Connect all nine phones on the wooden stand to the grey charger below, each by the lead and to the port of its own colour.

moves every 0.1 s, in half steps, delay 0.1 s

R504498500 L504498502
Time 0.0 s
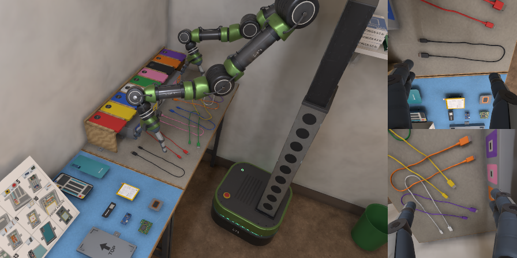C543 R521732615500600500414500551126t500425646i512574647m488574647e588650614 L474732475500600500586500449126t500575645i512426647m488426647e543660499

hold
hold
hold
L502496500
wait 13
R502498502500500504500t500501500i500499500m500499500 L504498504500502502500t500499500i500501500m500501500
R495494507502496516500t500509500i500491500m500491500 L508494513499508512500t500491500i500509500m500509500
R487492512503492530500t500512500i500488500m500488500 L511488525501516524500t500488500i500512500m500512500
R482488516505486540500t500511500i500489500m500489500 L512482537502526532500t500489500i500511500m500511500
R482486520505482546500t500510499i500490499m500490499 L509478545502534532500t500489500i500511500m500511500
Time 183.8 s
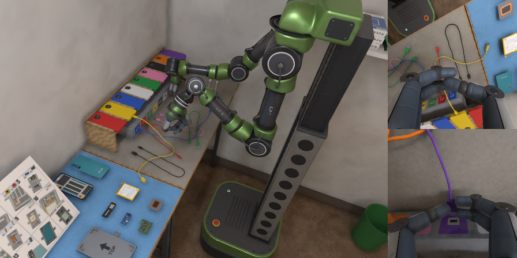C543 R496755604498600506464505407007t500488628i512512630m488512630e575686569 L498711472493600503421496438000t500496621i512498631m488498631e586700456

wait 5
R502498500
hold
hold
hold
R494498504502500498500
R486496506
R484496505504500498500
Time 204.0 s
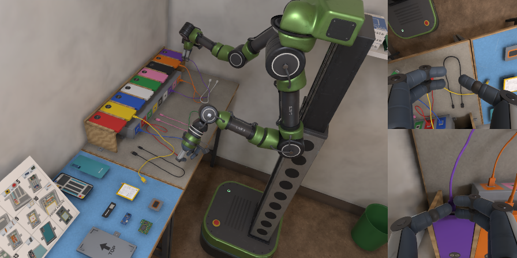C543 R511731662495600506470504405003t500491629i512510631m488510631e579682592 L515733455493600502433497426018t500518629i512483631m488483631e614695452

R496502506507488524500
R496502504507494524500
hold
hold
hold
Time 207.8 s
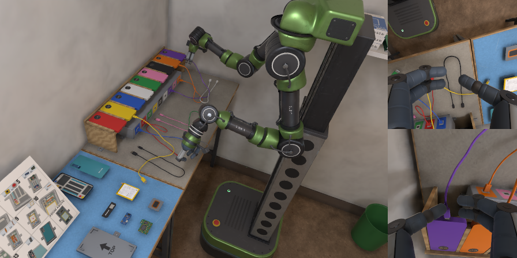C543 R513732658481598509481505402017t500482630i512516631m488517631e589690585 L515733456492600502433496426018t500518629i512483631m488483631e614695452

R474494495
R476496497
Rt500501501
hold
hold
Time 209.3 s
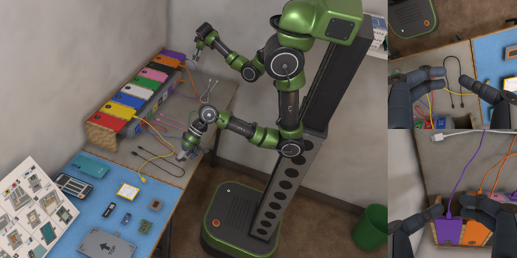C543 R530722651482598510472505404022t500480629i512519631m488519631e602696577 L515733455492600502433497426018t500518629i512483631m488483631e614694452

R628502448494532490500t500504497i500496498m500496498
R628504448492534488500t500500501i500500501m500500501
R628506448492534488500m500500501
R626508450494534490500m500501501
R614516454494530490500i500501500
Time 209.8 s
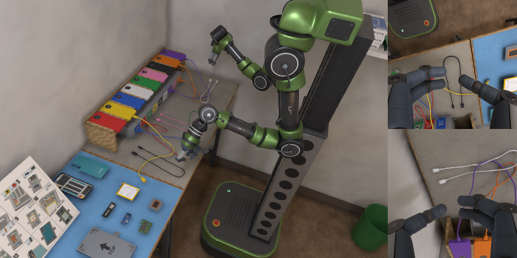C543 R556723641491599509452503412018t500482629i512517631m488517631e616700567 L515733455493600502433497426018t500518629i512483631m488483631e614695452

R595522461496526492500
R563518474496516494500
hold
L500500500
R504500498500502498500
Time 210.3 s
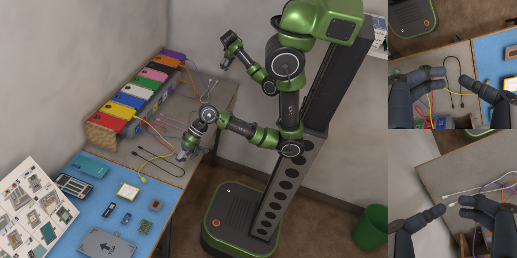C543 R571726635496600508441504419018t500482630i512517631m488517631e623700561 L515733455493600502433497426018t500518629i512483631m488483631e614695452

hold
hold
hold
B500504500
B500516501
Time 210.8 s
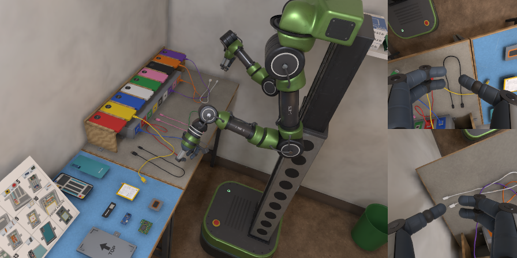C543 R571726634497600508440504420018t500482630i512517631m488517631e622700561 L515733455493600502433497426018t500518629i512483631m488483631e614695451

B500532502
B500543503
B499546504
B499541504
B500529502
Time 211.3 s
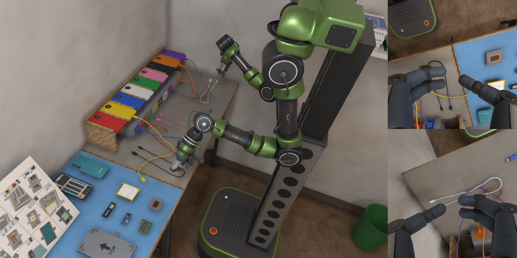C543 R563725615497600508441505419019t500482630i512517631m488517631e614700541 L507734435493600502434497425018t500518629i512483631m488483631e607695432

B500512501
hold
hold
hold
hold
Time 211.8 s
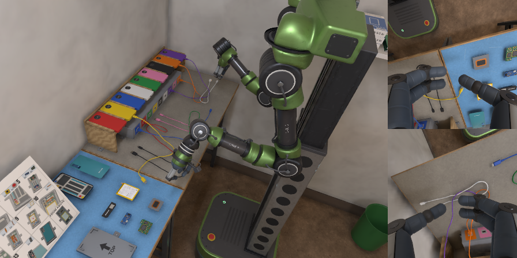C543 R561727613496600507441504419019t500482630i512517631m488517631e613700539 L507733433492600501434496425018t500518629i512483631m488483631e606695429

hold
hold
hold
hold
hold
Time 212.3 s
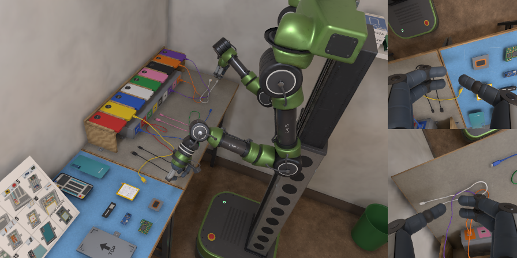C543 R561726611497600508442504419019t500482630i512517631m488517631e613700538 L506734431493600502434497425018t500518629i512483631m488483631e606695429

hold
hold
hold
R495502522500512500500
R490506550500524500500
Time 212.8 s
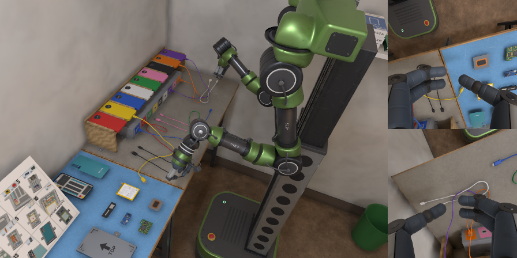C543 R561726611497600508441504419019t500482630i512517631m488517631e612700539 L506733431493600502434497425018t500518629i512483631m488483631e606695429

R484512577500534500500
R480516591500540500500
R480518597500544500500
R477518599500544500500
R480522597500544500500
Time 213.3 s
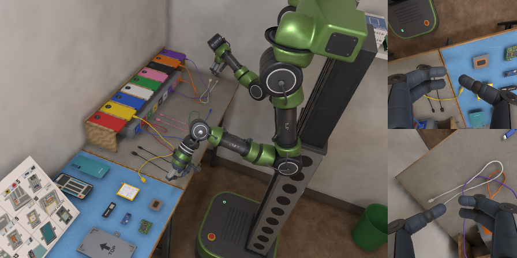C543 R557729628499600508423504437019t500482630i512517631m488517631e599698553 L506733431493600502434497425018t500518629i512483631m488483631e606695429

R480524597502544500500
R480532597502546500500
R480542593502544500500
R482566579500536500500
R489586558500526502500
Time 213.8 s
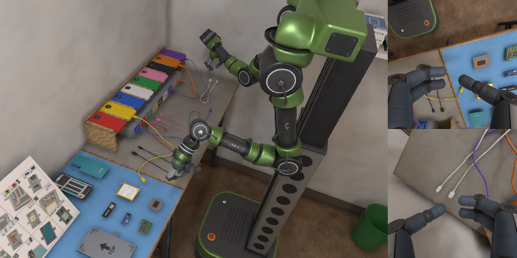C543 R552736648501600508407504464019t500482630i512517631m488517631e588690571 L506733431493600502434497425018t500518629i512483631m488483631e606695429

R495600532500516502500
R499600512
R500586502
R502568498
R500540498502500500500
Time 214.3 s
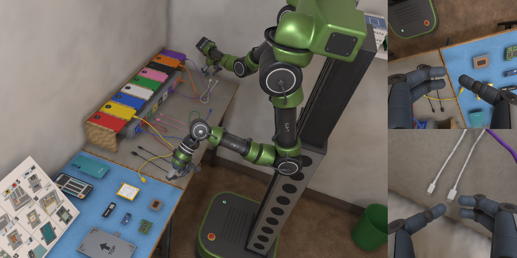C543 R551757654502600507404503473019t500482630i512517631m488517631e584686577 L506733431493600502434497425018t500518629i512483631m488483631e606694429

hold
hold
R502500498
hold
hold
R502498498500512500500
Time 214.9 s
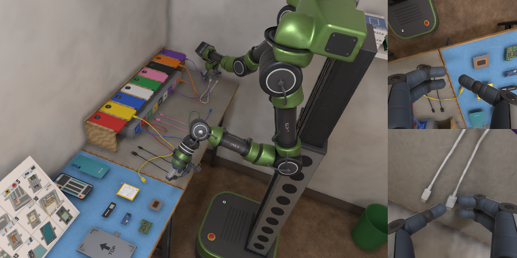C543 R551760654502600508404504473019t500482630i512517631m488517631e584686577 L506733431493600502434497425018t500518629i512483631m488483631e606694429

R502498498500526500500
R502498498500536500500
R502498498500538500500
R502498498500540500500
R502498498500540500500
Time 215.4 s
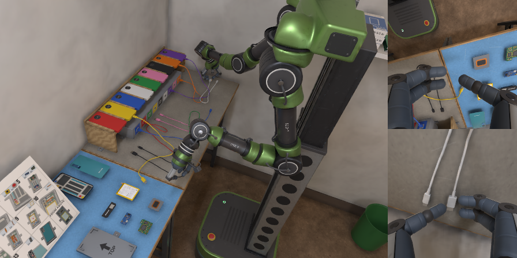C543 R551760654503600507400504495019t500482630i512517631m488517631e582682582 L506733431493600502434497425018t500518629i512483631m488483631e606695429

R502498498500540500500
R502500498500536500500
R502504498500526500500
R502510496
R502514498
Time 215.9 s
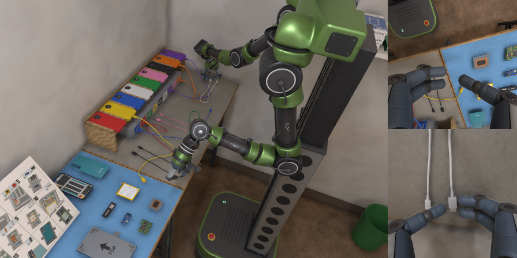C543 R551761654505600507402504517019t500482630i512517631m488517631e579678586 L506733431493600502434497425018t500518629i512483631m488483631e606694429

R502516496
hold
R500504498
hold
Rt500504500i500496500m500495500
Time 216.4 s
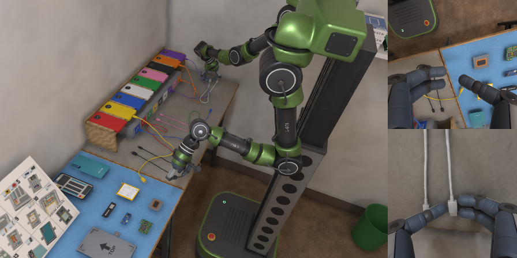C543 R551763654505600506402504518019t500482630i512517631m488517631e578677588 L506733431493600502434497425018t500518629i512483631m488483631e606694429

Rt500505500i500495500
Rt500505500i500495500m500495500
Rt500505500i500495500m500494500
Rt500504498i500497499m500497498
Ri500498498
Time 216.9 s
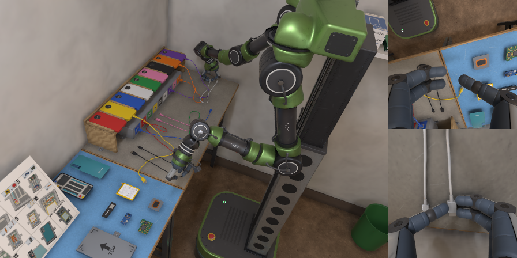C543 R551763654505600506402504517009t500486630i512513631m488512632e578677588 L506733431493600502434497425018t500518629i512483631m488483631e606694429

hold
Rt500503498i500497498m500497498
Rt500503499m500496499
hold
Rt500504498i500496498m500495498
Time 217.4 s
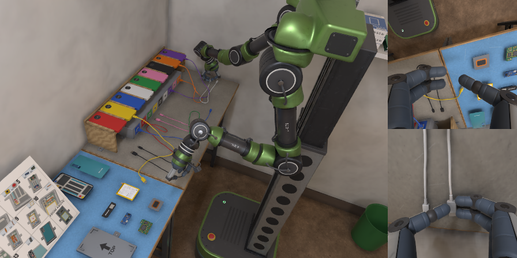C543 R551763654505600506402504518007t500488628i512513630m488512631e578677588 L506733431493600502434497425018t500518629i512483631m488483631e606694429

hold
hold
R504482496500498500500t500506497i500495498m500494497
R504460494500492502500
R507432488502480502500
R509414476502468502500t500508495i500494497m500493496
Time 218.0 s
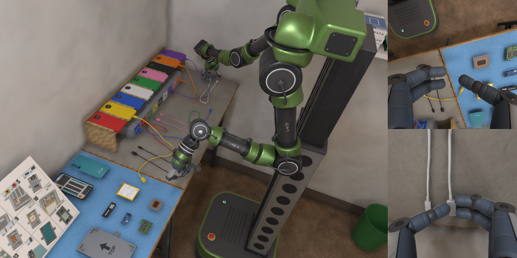C543 R552758654504600507401503513007t500488629i512512630m488512631e581681584 L506733432493600502434496425018t500518629i512483631m488483631e606695429

R508410462502460502500
R506416450502454500500
R503426442502452500500
R499434436502452498500t500510494i500493496m500491495
R495440432500450498500
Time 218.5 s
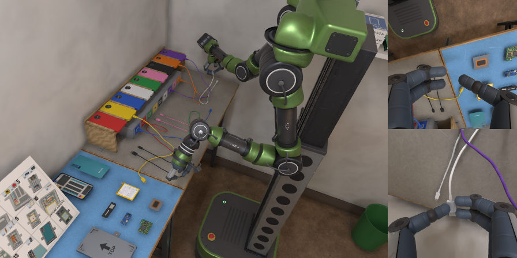C543 R552740643501600509402503479007t500488629i512512630m488512630e589691569 L506733431493600502434496425018t500518629i512483631m488483631e606695429

R493446430500450498500
R489452427498450498500t500511493i500492496m500490495
R484458423498452498500
R480464419498452498500t500512492i500491496m500489494
R474470417498452500500
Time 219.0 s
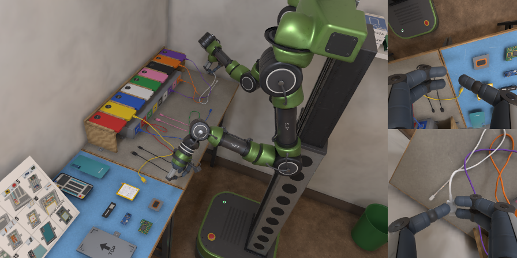C543 R549732629499600508414504449007t500488629i512512630m488512631e595696557 L506733431493600502434497425018t500518629i512483631m488483631e606695429

R468480414498450500500t500513491i500490495
R462486412498450500500
R454496408498450500500t500514490i500489494m500488493
R446502405500452500500
R434512401500454500500t500515489m500487492
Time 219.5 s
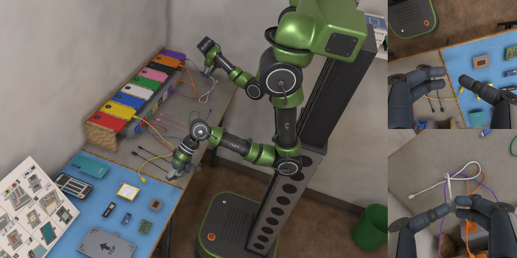C543 R541730611497600507437504423007t500488629i512512630m488512631e600699547 L506733431493600502434497425018t500518629i512483631m488483631e606695429

R423520398500456500500
R410530402498462502500t500516488i500488493
R404540410498470502500m500486491
R398548419498480502500
R391552429500486500500t500517488i500487493m500485491
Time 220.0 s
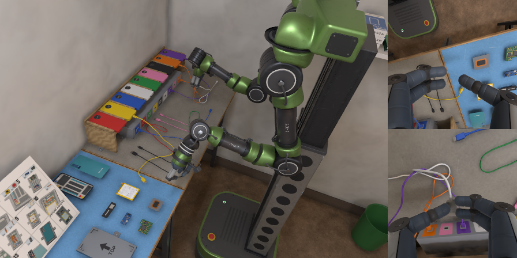C543 R522736592496600506458504409007t500488629i512512630m488512631e597698544 L506733431493600502434497425018t500518629i512483631m488483631e606695429

R388560449500488498500
R387566469500490498500t500518486i500486492m500484490
R392566495
R401562513498496500500
R419550522t500519485i500485491m500483489
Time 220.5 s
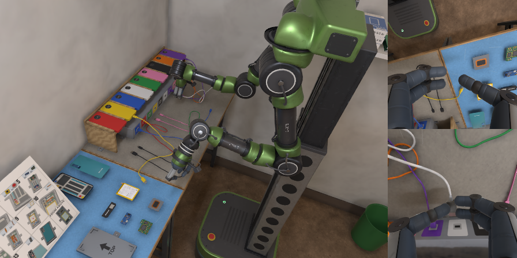C543 R499750586497600506464504407007t500488629i512512630m488512631e578693546 L506734431493600502434497425018t500518629i512483631m488483631e606695429

R439538523500500500500
R463522516
hold
R496502502
hold
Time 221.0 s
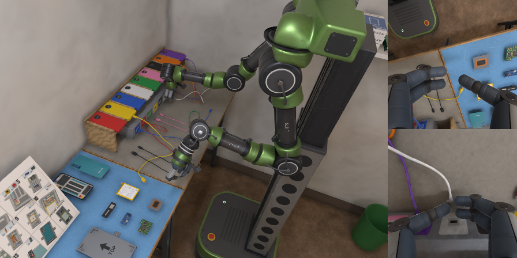C543 R491755589498600506464504407007t500488629i512512630m488512631e569688549 L506734431493600502434497425018t500518629i512483631m488483631e606694429

hold
hold
hold
hold
hold
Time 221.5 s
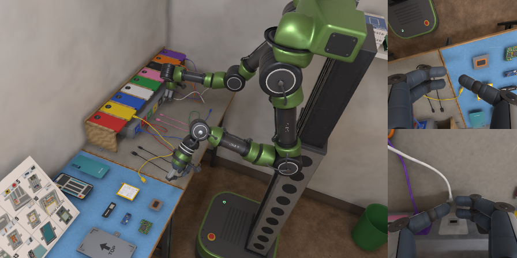C543 R491755589497600506464504407007t500488629i512512630m488512631e569688549 L506734431493600502434497425018t500518629i512483631m488483631e606694429

hold
hold
hold
hold
hold
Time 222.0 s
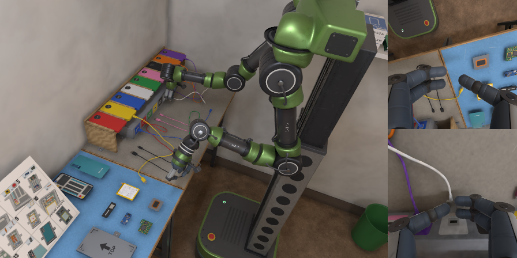C543 R491755589497600506464504407007t500488629i512512630m488512631e569688549 L506733431493600502434497425018t500518629i512483631m488483631e606694429

hold
R494498502
R486496505498500498500
R482496507
R484496505
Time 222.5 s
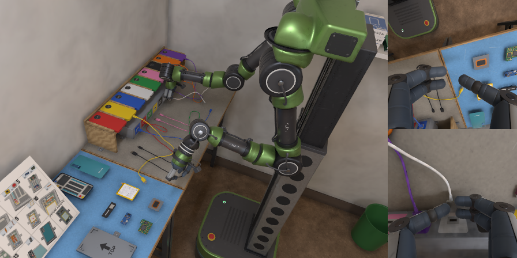C543 R489755590498600505464504407007t500488629i512512630m488512631e566686550 L506733431493600502434497425018t500518629i512483631m488483631e606694429

R488500503
R490498504
R492498504
R492498504
R490498506
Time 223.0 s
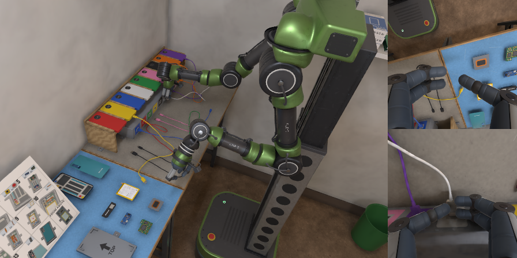C543 R487755591499600505464504407007t500488629i512512630m488512630e564684550 L506733431493600502434497425018t500518629i512483631m488483631e606694429

R488498505
hold
hold
hold
hold
R498498502t500511493i500492496m500491495
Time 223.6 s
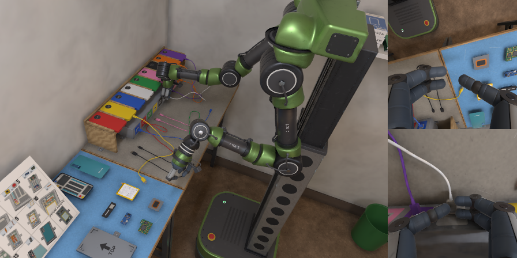C543 R486755591499600505464504407007t500488629i512512630m488512630e562684551 L507733431493600502434497425018t500518629i512483631m488483631e606695429

R502498500t500501500i500499500m500499500
Rt500498500i500501500m500501500
R504500498502500502500t500497500i500503500m500503500
R512502495503494512500t500496500i500504500m500504500
R520502491507486522500
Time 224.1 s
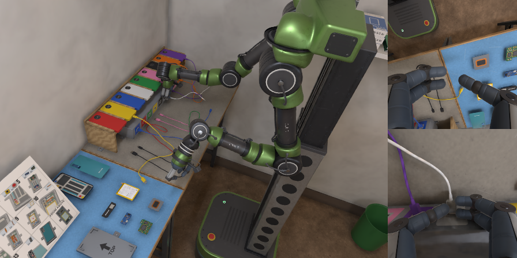C543 R486755591497600506465504406011t500486629i512514631m488513630e565685550 L506734431493600502434497425018t500518629i512483631m488483631e606695429

R531504489511480529500
R533502489511478531500
R524500491509484522500
hold
R504500498
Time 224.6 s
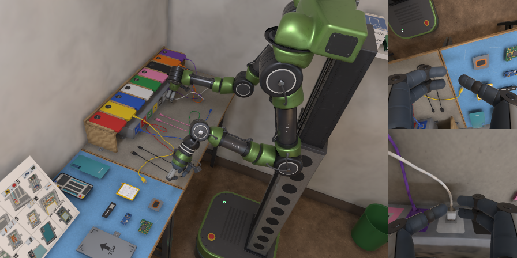C543 R491755589479597510476505403015t500484629i512516631m488516631e582694545 L507733431492600502434497425018t500518629i512483631m488483631e606694429

Rt500499501
hold
hold
hold
hold
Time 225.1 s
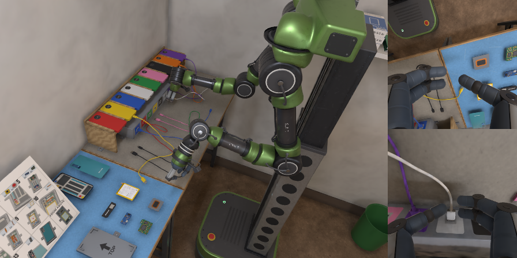C543 R491756589479597510476505403015t500483630i512516631m488516631e582694545 L506734431493600502434497425018t500518629i512483631m488483631e606694429

R504498500
hold
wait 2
R498496492496496494500
R497494488494492490500
R494492490
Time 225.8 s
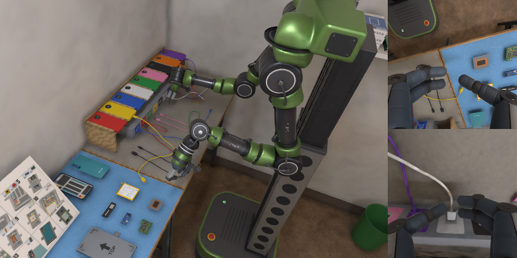C543 R491755589480598509477505403015t500483630i512516631m488516631e581694546 L506733431493600502434497425018t500518629i512483631m488483631e606695429

R494494494498496494500
R494498500
R494500500
R494500502502500502500
R492500500502502506500
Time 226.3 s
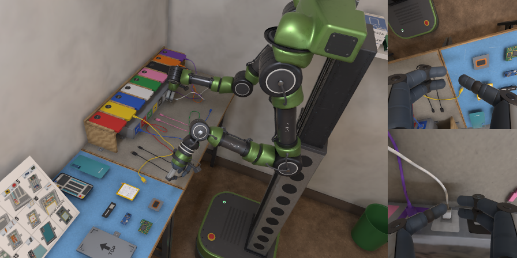C543 R490755588484598508479504402015t500483630i512516631m488516631e579693546 L506734431493600502434497425018t500518629i512483631m488483631e606694429

R488500499
R486498499502504506500
R482498501
R480498501500504502500
R480498501
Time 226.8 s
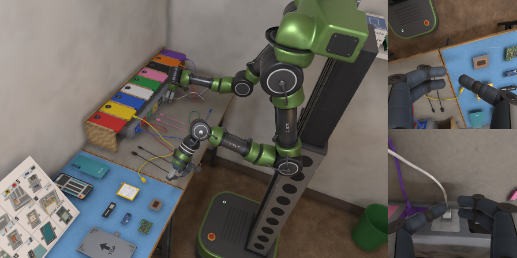C543 R489755588481598509477505403016t500483629i512516631m488516631e578692546 L507733431492600502434497425018t500518629i512483631m488483631e606695429

R480496501
R480496501
hold
Rt500499501
hold
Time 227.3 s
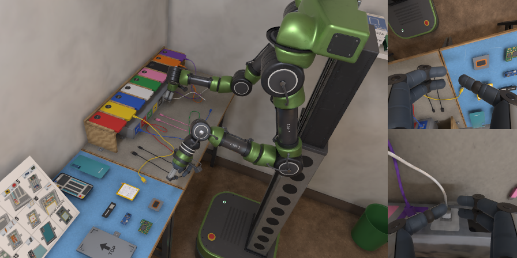C543 R488755588482598509475505403015t500483629i512516631m488516631e577692546 L507733431492600502434496425018t500518629i512483631m488483631e606695429

hold
R496498502t500499502
R510494500t500494502i500504500m500504500
R518480499
R526462493t500493501
R541448474t500498500m500502500
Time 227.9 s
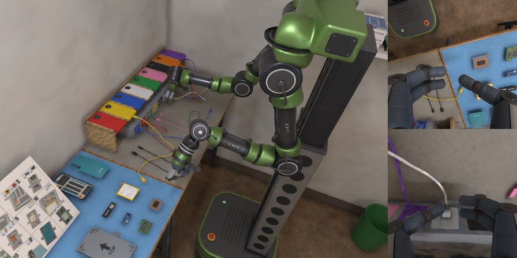C543 R489753587481598509476504403024t500478630i512519631m488519631e580694545 L506734431493600502434497425018t500518629i512483631m488483631e606695429

R550446450500498498500t500501499
R524458421498498494500
R485476397496496490500t500504499i500498500m500498500
R447492383497496488500t500504498i500497499m500496499
R430500379497496486500t500503500i500498500m500498500
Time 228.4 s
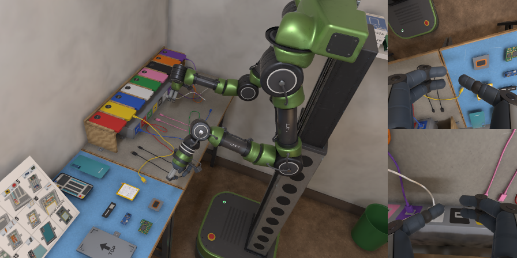C543 R492745572485599508478504403021t500481629i512518631m488518631e582694541 L507733431492600502434496425018t500518629i512483631m488483631e606695429

R424504378495496488500t500505498i500496499m500496499
R425510382495496488500t500500501i500500501m500500501
R442532403494498490500m500501500
R459554430i500501500m500501500
R480568461498498496500
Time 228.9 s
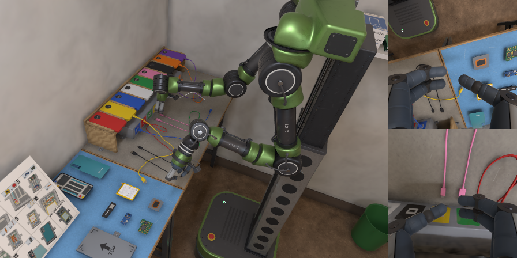C543 R478750550493600505480504402018t500482629i512517631m488517631e564686535 L506734431493600502434497425018t500518629i512483631m488483631e606694429

R491564484
R498544494
R502524500
hold
hold
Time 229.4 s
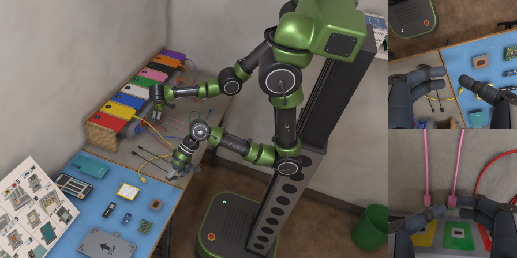C543 R476759548494600505481503402018t500482630i512517630m488517630e560683533 L506734431493600502434497425018t500518629i512483631m488483631e606694429

hold
R502498500
hold
hold
R500498502
hold
R500498502
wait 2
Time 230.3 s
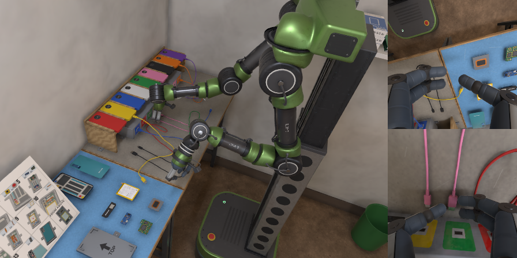C543 R476759548494600505481503402018t500482630i512517630m488517630e560683534 L506734431493600502434497425018t500518629i512483631m488483631e606694429

hold
R504506500500504502500
R504514498500508502500
R504518498
R504518500
R502512500
